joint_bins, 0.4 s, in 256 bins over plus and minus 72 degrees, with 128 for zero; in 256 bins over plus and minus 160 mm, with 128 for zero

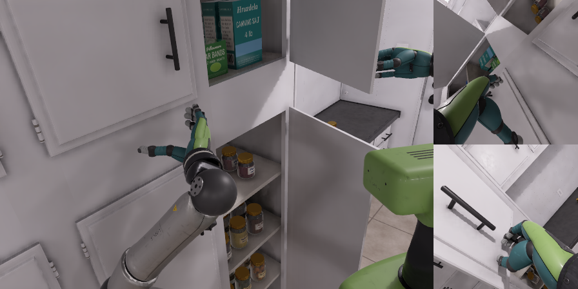R joints 108 59 -46 105 93 -63 107, 463 -180 513, 25 96 -12, 97 -26 0, 25, tips 15 24 124, 21 63 125, 4 65 125, -12 65 122, -28 70 109. L joints 88 54 -11 133 48 -101 -55, 404 350 461, 76 63 14, -63 77 -2, 96, tips 16 23 117, 21 -117 117, 4 -118 119, -12 -118 115, -28 -115 94. Camera -210 387 742, 86 -20 -47, -27 -96 -9

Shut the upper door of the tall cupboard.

145 106 110 140 88 112 175 31 128 132 128 128 123 128 128 123 128 128 123 128 128 123 128 128 128 128 128 128 128 128 255 128 128 128 128 128 128 128 128 128 128 128 128 128 128 128
